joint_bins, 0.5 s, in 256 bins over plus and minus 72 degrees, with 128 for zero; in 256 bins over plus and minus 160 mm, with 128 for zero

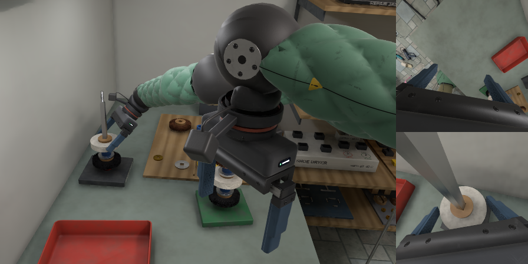R joints 97 17 115 89 -49 -74 68, 660 -914 140, 70 -13 -71, -18 -98 0, 110. L joints 106 12 -89 78 104 -97 67, 825 -125 475, 0 0 -100, 0 -100 0, 110. Torso joints 719. Base. Camera 1091 112 777, -56 -68 -48, -79 61 6

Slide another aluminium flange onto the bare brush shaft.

131 127 126 133 126 125 126 255 128 128 128 128 128 128 128 255 127 128 128 128
